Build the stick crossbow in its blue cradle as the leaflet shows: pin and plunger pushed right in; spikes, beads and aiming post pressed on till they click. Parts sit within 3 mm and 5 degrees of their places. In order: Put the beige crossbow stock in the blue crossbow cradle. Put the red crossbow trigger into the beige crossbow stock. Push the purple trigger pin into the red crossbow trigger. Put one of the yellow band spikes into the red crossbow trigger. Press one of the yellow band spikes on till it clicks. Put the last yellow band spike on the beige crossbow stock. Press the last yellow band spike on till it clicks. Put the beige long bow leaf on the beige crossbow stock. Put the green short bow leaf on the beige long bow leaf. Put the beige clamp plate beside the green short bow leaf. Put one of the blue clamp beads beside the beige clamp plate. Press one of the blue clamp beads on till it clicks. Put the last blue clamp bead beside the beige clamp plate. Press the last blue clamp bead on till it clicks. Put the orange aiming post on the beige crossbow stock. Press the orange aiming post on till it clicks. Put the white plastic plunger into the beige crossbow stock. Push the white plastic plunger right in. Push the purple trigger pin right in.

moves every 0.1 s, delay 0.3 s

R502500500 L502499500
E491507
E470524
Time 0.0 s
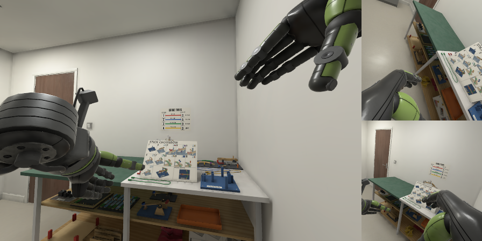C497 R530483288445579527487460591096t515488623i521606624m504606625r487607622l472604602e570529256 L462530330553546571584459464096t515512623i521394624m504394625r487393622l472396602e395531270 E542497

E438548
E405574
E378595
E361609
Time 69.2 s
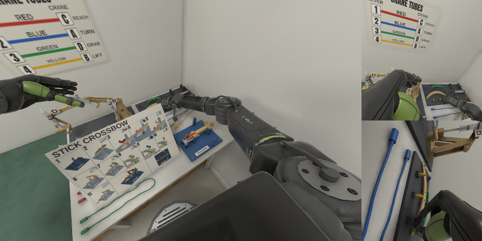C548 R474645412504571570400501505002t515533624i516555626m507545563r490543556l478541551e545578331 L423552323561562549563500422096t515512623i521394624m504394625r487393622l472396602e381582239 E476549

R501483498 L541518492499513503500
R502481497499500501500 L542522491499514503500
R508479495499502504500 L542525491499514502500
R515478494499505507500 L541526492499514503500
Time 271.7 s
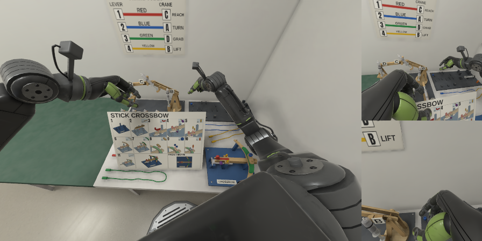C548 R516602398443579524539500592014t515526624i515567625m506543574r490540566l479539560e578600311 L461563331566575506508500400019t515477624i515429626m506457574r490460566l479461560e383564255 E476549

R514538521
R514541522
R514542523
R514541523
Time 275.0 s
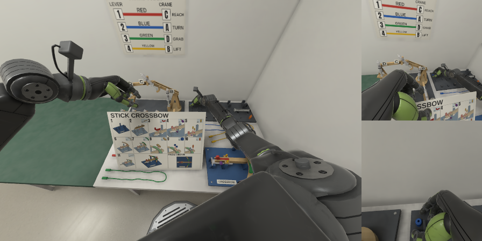C548 R523650424443579523539502592021t515522624i515572625m506543574r490540566l479539560e559600317 L462563331566575506508500400019t515477624i515429626m506457574r490460566l479461560e383564255 E476549

Rt500504500
Rt500504500i500494500
Rt500504500i501494500
Rt500504500i501494500
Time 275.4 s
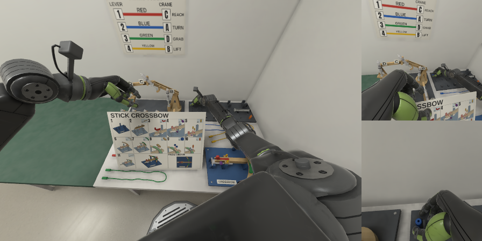C548 R523650424443579523539502592011t515528624i515566626m506543574r490540566l479539560e559600317 L462563331566575506508500400019t515477624i515429626m506457574r490460566l479461560e383564255 E476549

Rt500504500i501494500
Rt500503499i500496499
Rt500507498i501492497m500500498r500500498l500501498
Rt500509497i501491496m500500497r500500497l501500497
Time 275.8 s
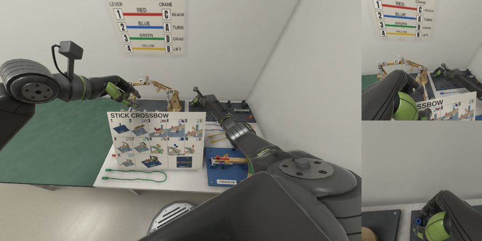C548 R523650424443579523539502592004t515532625i516560626m506543574r490540566l479539560e560600317 L462563331566575506508500400019t515477624i515429626m506457574r490460566l479461560e383564255 E476549

Rt501511497i502490497m500500497r500500497l501501497
Ri501491497m500500497r500500497l501501497
R499498498m500500497r500500497
Rt501509497m500500497r500500497l500500498
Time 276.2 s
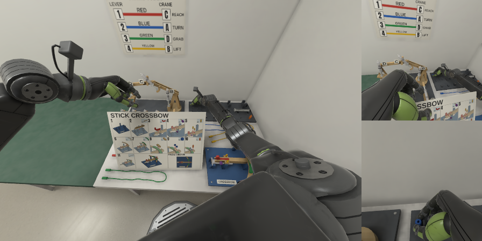C548 R523650424443579523539502592003t515533625i516558626m506544572r490540564l479539558e560600317 L462563331566575506508500400019t515477624i515429626m506457574r490460566l479461560e383564255 E476549

Rm500500497r500500497l500500498
hold
Rm500500497r500501497l500501498
R500497499
